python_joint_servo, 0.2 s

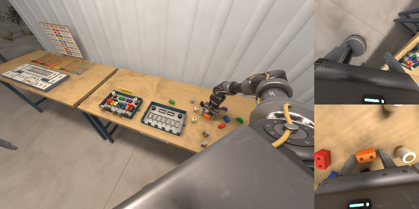R joints 65 69 -111 71 -45 5 -20, 383 -638 26, 0 0 -100, 90 43 0, 68. L joints 132 52 -127 124 -74 19 -147, 430 370 373, 0 0 -100, 84 -54 0, 110. Torso joints 915. Base. Head -28 49. Camera 120 -38 758, 58 -31 -75, -48 -88 0
right.servo_j([1.143, 1.208, -1.941, 1.241, -0.784, 0.087, -0.347])
right.gripper.move(0.068)
left.servo_j([2.303, 0.909, -2.225, 2.157, -1.297, 0.329, -2.563])
left.gripper.move(0.110)
torso.move(0.915)
base.move(0.000, 0.000, 0.000)
head.move(-0.497, 0.851)

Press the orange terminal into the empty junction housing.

right.servo_j([1.143, 1.209, -1.942, 1.242, -0.784, 0.087, -0.351])
left.servo_j([2.302, 0.908, -2.225, 2.157, -1.297, 0.329, -2.563])
